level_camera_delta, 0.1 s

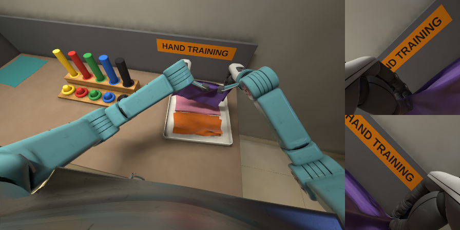R 235 406 423, 4 95 31, 11 -31 94, 0, tips 14 32 124, 21 45 124, 5 44 124. L 51 406 448, 3 95 31, -12 31 -94, 2, tips 14 -40 124, 21 -54 125, 4 -59 124. Base. Head 9 57. Camera 1413, 0 84 54, 100 0 0

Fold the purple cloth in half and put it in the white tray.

R513500522502500500500t502507498i499496498m500499499 L513500521503500499499t501493498i499505498m500501499 B500500500 E499500
